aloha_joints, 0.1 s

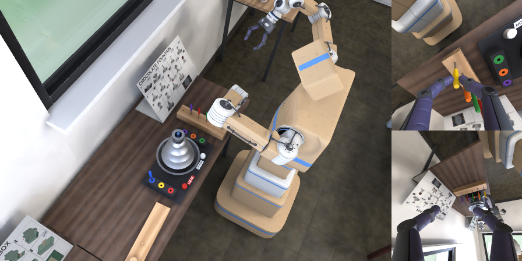R joints 95 70 -58 111 -83 25 -9, 400 -302 375, 32 56 -77, -86 50 0, 65, tips 0 -41 146, 0 40 147. L joints 105 5 -115 111 -60 -5 73, 347 72 145, 15 -9 -98, 51 86 0, 8, tips 0 11 146, 0 -13 147. Torso joints 542. Base. Camera 104 993 1647, 20 -46 -87, -88 -48 5
[1.832, 0.088, -2.012, 1.931, -1.042, -0.082, 1.271, 0.06, 0.000, 0.011, 0.146, 0.000, -0.013, 0.147, 1.654, 1.224, -1.019, 1.935, -1.443, 0.429, -0.156, 0.52, 0.000, -0.041, 0.146, 0.000, 0.040, 0.147, 0.542, 0.000, 0.000, 0.000]

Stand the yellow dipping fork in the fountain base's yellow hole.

[1.849, 0.094, -1.999, 1.941, -1.052, -0.066, 1.278, 0.00, 0.000, 0.008, 0.145, 0.000, -0.007, 0.145, 1.654, 1.223, -1.019, 1.936, -1.443, 0.429, -0.156, 0.52, 0.000, -0.042, 0.146, 0.000, 0.041, 0.147, 0.542, 0.000, 0.000, 0.000]
